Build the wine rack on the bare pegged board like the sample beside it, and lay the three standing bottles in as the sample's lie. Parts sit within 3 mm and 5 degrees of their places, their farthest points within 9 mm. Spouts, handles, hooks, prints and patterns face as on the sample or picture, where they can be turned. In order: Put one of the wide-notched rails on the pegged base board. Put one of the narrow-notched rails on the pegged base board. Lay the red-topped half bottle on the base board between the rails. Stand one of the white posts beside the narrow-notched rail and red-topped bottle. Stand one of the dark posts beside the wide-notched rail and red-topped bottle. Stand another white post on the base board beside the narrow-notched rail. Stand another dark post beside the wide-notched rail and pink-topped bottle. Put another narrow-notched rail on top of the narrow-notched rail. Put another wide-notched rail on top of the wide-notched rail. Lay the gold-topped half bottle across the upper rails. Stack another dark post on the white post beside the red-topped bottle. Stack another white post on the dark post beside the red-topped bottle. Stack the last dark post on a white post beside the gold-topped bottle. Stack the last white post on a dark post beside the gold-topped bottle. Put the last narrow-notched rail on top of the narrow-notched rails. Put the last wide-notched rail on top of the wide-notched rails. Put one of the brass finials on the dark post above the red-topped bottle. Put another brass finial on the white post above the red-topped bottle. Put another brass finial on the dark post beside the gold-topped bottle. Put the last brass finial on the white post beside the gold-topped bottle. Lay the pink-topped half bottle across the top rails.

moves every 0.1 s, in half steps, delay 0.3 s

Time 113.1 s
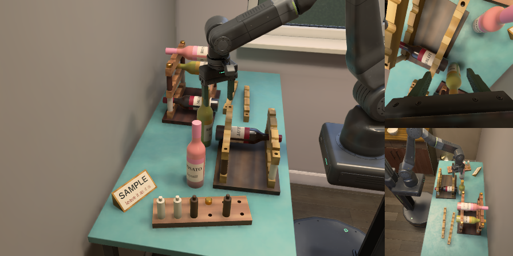C534 R521634490506600505410507457076e592523473

R452466530500464491500
R454470529500464491500
R458476527499464489500
R464488522498464487500
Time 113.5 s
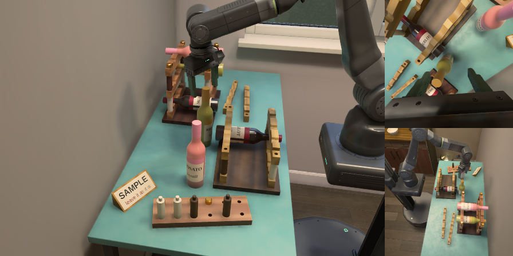C534 R510627496510599508426513434080e585527475

R473500518497466486500
R482512513498468481500
R490520512496468478500
R496530506495470476500
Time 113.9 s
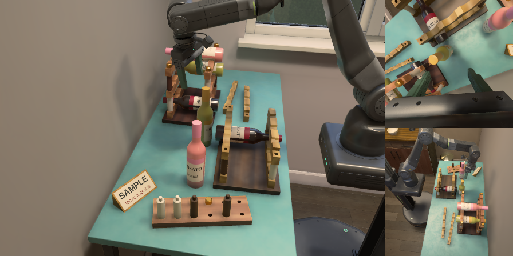C534 R500622502516598511448518416080e576533477

R502536504495472476500
R505542502493472477500
R507544501492474475500
R507544501491474473500
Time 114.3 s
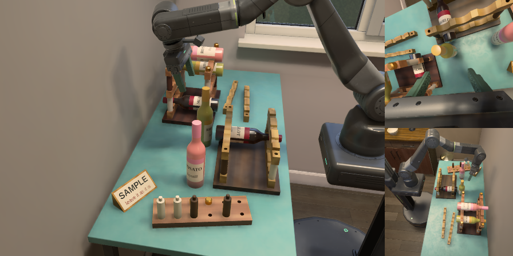C534 R497626504529595513473521406080e566542478

R507544501490474474500
R507544501488476475500
R509544500487476473500
R506544499487476473500
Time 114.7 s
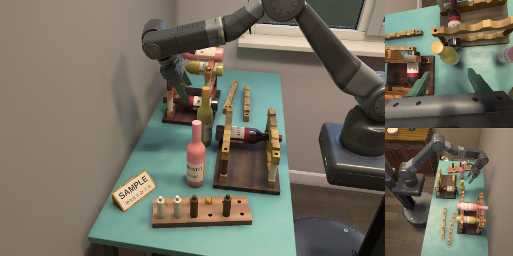C534 R498636505544589515496519402080e557552477

R506544499488478475500
R510540502489484481500
R515534504492490488500
R515522504496496493500
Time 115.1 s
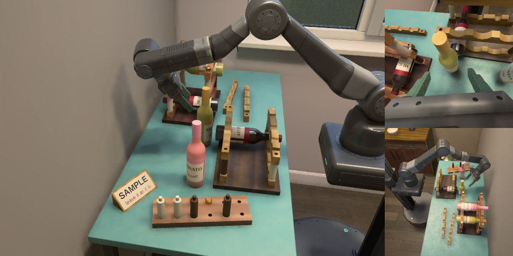C534 R499645505558580516517508402080e549564477

R510510502499498498500
hold
hold
hold
